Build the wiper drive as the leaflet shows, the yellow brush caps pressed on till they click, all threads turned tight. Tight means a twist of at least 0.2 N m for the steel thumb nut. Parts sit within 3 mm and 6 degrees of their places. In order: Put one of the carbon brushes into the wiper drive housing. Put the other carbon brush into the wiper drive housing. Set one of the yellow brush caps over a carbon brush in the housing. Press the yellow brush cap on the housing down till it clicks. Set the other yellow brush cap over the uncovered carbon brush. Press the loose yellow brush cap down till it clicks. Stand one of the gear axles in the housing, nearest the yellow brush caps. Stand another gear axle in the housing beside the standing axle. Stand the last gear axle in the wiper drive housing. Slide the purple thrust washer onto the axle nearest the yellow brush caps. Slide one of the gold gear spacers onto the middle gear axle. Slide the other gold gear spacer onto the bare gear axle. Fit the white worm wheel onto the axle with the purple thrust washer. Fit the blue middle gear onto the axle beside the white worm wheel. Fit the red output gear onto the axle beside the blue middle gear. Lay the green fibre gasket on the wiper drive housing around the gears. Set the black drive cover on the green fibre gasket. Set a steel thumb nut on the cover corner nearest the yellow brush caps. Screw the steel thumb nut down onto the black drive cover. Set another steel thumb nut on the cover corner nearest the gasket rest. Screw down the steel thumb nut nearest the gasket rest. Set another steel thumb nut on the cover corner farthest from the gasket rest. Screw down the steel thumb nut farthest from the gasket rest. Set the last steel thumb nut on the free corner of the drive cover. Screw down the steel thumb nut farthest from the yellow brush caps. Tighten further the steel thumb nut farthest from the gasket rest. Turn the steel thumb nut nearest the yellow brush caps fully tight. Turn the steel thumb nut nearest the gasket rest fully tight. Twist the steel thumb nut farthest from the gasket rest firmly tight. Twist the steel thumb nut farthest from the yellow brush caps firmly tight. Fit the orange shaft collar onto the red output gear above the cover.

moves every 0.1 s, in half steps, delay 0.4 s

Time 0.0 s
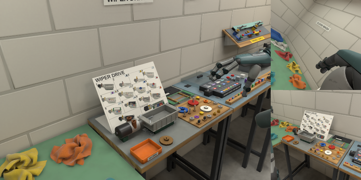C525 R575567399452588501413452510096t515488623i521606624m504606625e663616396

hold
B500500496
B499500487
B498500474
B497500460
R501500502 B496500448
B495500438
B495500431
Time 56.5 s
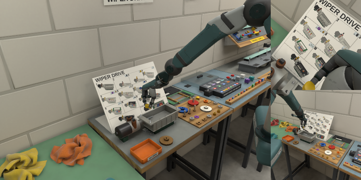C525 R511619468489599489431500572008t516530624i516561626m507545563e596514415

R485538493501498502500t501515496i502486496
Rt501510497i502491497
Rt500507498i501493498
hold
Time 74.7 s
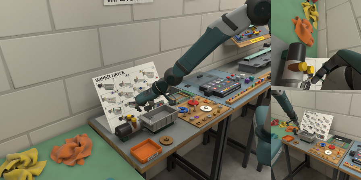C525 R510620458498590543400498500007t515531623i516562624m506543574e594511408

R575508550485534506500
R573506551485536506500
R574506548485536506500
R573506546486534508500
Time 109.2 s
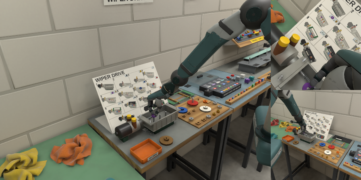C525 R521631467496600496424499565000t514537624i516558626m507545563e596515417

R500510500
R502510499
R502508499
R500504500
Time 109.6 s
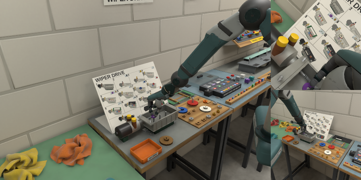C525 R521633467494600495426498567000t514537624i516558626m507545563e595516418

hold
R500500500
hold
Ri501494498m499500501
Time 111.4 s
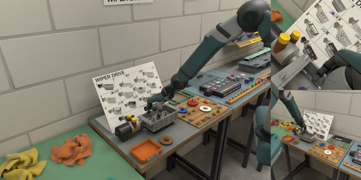C525 R521635467494600495426498567019t515523625i515571626m506543573e595517418

R536430509499504498500t501506499i501495499
R568446520500508497500t500503500i500496500
R591478528500512497500t500505499i500495499
R601502531502514499500t500499500i500501500
R605518533500514497500t500499500i500501500
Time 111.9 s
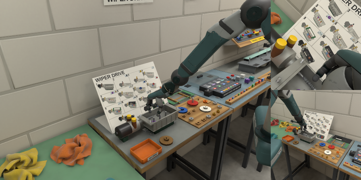C525 R521628467494600496426498567019t515523625i515571626m506543574e597513417

R605520533502516496500i500501500
R607520532500516497500
R607518532500516497500
R608520534502518496500
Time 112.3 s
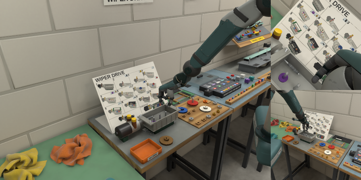C525 R535622471494600496431499572012t515528624i515566625m506543574e607505416

R606520535502518496500
R606520535500520497500
R608520534500520497500
R608520534502520496500
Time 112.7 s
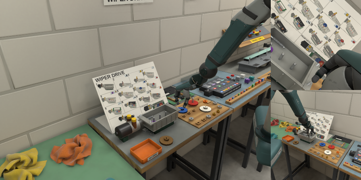C525 R559626478496600498440499580014t515526624i516567625m506543574e615502419

R608522534502520496500
R608526534500520497500
R601534531500520497500
R572548522500514497500
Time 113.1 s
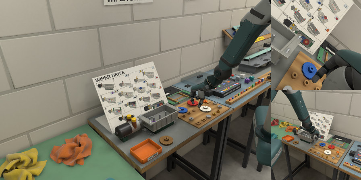C525 R581631485497600499452499588014t515526624i516567625m506543574e622502424

R541558512
R517542507502502499500
hold
hold
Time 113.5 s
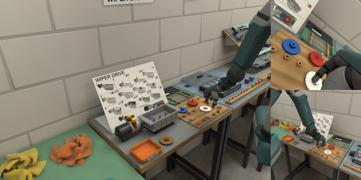C525 R602636491499600500465500594014t515526624i516567625m506543574e629504430

hold
hold
hold
R500512497
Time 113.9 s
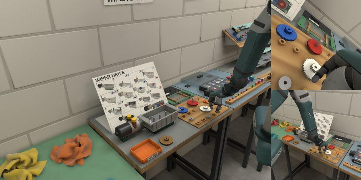C525 R607644493500600500468500595014t515526624i516567625m506543574e630510437

R500524497497500500500t500505500i500497500
R502530499
R500526500t500505500
R500516500t500504500i500497500
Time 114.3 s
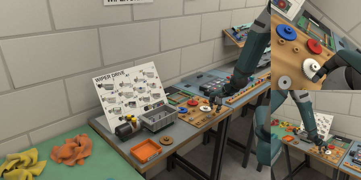C525 R607644493500600501468499595014t515526624i516567625m506543574e630510437

R500506500t500504500
Rt500504500i500497500
Rt500504500i500497500
Rt500502499i500498499
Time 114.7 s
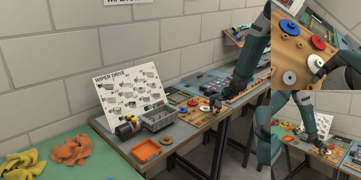C525 R607650493500600499468501595008t515531624i516565625m506543574e629513440

Rt501507498i501494498m500500498
R500494500t501511496i501489497m500500497
R497466500t501512496i501489497m500500497
R490436497500498500500i502489497m500500497
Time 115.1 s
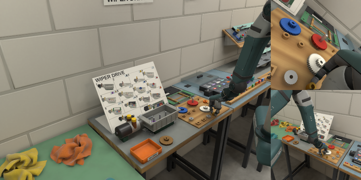C525 R607650493500600499468501595004t515534625i516563625m506543574e629514440

R460426489500490500500i502488496m500500497
R426436479500482500500m500500497
R401454475500478500500m500500497
R393466474500476500500
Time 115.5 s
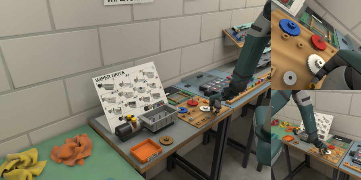C525 R607648493500600499468501595002t515536624i515562625m507543571e629512439

R391472472500476500500t501512496m500500497
R389472472500476500500
R387474470498478501500
R387474470498478501500m500501498
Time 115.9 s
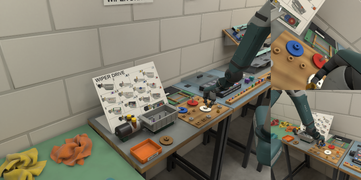C525 R594635490500600500458500591002t515536624i516562625m507543568e626504429

R389474469500478500500
R389474469500478500500
R389474469501480502500
R389476469501482502500
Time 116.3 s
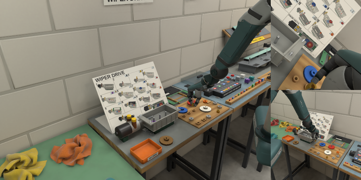C525 R572629484501600499443501582002t515536624i516562625m507543565e619503423

R392490469500482500500
R399508472500484500500
R432538480500490500500
R469558488
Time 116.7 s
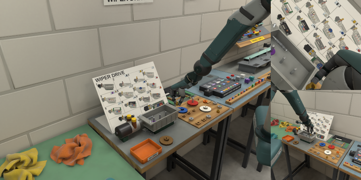C525 R549624479501600499431501573003t515536624i516562625m507544563e611504419

R494546495
R500518497501500502500
hold
hold
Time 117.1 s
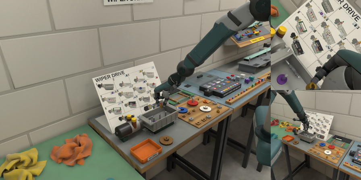C525 R530626474501600499424502564003t515536624i516562625m507544563e602510418

R500500500
hold
R500502500
R500504500501500502500
